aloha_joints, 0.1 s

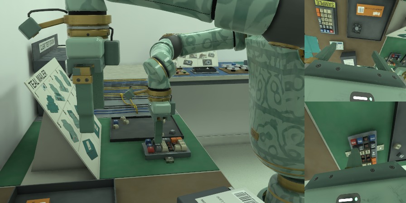R joints 92 8 -94 93 112 -103 111, 451 24 58, 2 0 -100, 11 -99 0, 0. L joints 118 49 -97 70 142 -124 65, 575 385 257, 0 0 -100, 0 -100 0, 110. Torso joints 269. Base. Camera 495 866 408, -3 -96 -27, -100 3 0
[2.068, 0.862, -1.698, 1.230, 2.484, -2.170, 1.127, 1.00, 1.602, 0.147, -1.643, 1.624, 1.957, -1.792, 1.938, 0.00, 0.269, 0.000, 0.000, 0.000]

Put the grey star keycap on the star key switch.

[2.067, 0.862, -1.698, 1.230, 2.484, -2.170, 1.127, 1.00, 1.608, 0.159, -1.643, 1.641, 1.964, -1.794, 1.944, 0.00, 0.269, 0.000, 0.000, 0.000]
